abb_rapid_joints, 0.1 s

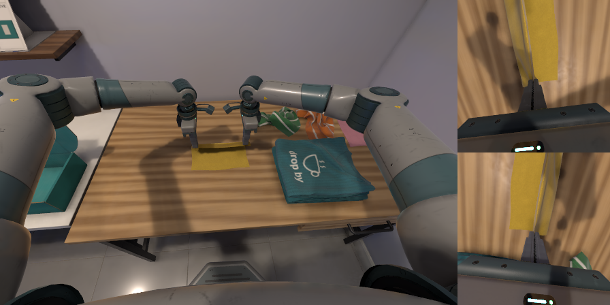R joints 78 24 -92 85 -100 82 -31, 658 -104 880, 0 1 -100, 100 4 0, 2. L joints 86 25 -105 87 87 -73 -25, 651 118 880, 0 0 -100, -100 -3 0, 2. Torso joints 764. Base. Head -3 52. Camera 132 -4 1482, 61 -3 -79, -5 -100 0
T_ROB_R: MoveAbsJ [77.9,24.1,-91.8,84.9,-100.5,81.5,-30.8], vmax, fine, tool0;
T_ROB_R: g_MoveTo 2.3;
T_ROB_L: MoveAbsJ [86.1,24.7,-105.4,87.0,86.9,-72.6,-24.8], vmax, fine, tool0;
T_ROB_L: g_MoveTo 2.2;
Set_torso [763.8];
Set_base [0.0,0.0,0.0];
Set_head [-2.9,51.9];

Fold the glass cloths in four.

T_ROB_R: MoveAbsJ [76.7,25.0,-92.5,87.8,-101.7,80.8,-28.5], vmax, fine, tool0;
T_ROB_R: g_MoveTo 0.1;
T_ROB_L: MoveAbsJ [85.1,25.7,-106.0,90.0,85.2,-71.7,-22.3], vmax, fine, tool0;
T_ROB_L: g_MoveTo 0.3;
Set_base [-0.1,0.1,0.0];
